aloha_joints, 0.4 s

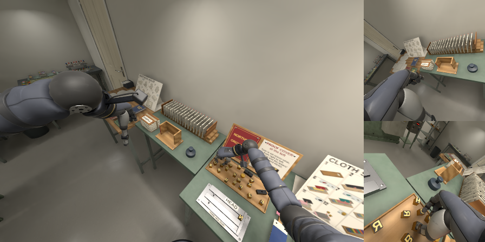R joints 19 29 -9 74 64 -75 -67, 527 -293 919, -1 1 -100, 47 88 0, 15, tips 15 26 124, 15 68 125, 6 44 74, -10 40 66, -22 39 60. L joints 99 47 -74 129 72 -97 77, 458 144 1320, 0 0 -100, -100 0 0, 96, tips 15 12 123, 21 -106 124, 4 -106 125, -13 -107 122, -28 -104 102. Torso joints 895. Base. Camera 135 -8 1616, 76 -7 -65, -10 -100 0
[1.720, 0.829, -1.292, 2.244, 1.251, -1.698, 1.348, 1.00, 0.015, 0.012, 0.123, 0.021, -0.106, 0.124, 0.004, -0.106, 0.125, -0.013, -0.107, 0.122, -0.028, -0.104, 0.102, 0.326, 0.503, -0.149, 1.294, 1.116, -1.302, -1.161, 0.15, 0.015, 0.026, 0.124, 0.015, 0.068, 0.125, 0.006, 0.044, 0.074, -0.010, 0.040, 0.066, -0.022, 0.039, 0.060, 0.895, 0.000, 0.000, 0.000]

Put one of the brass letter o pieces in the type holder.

[1.721, 0.828, -1.292, 2.245, 1.252, -1.699, 1.350, 1.00, 0.015, 0.012, 0.123, 0.021, -0.106, 0.124, 0.004, -0.106, 0.125, -0.013, -0.107, 0.122, -0.028, -0.104, 0.102, 0.411, 0.436, -0.156, 1.173, 0.994, -1.174, -1.010, 0.15, 0.014, 0.026, 0.125, 0.015, 0.068, 0.125, 0.006, 0.043, 0.073, -0.010, 0.041, 0.066, -0.021, 0.039, 0.060, 0.895, 0.000, 0.000, 0.000]
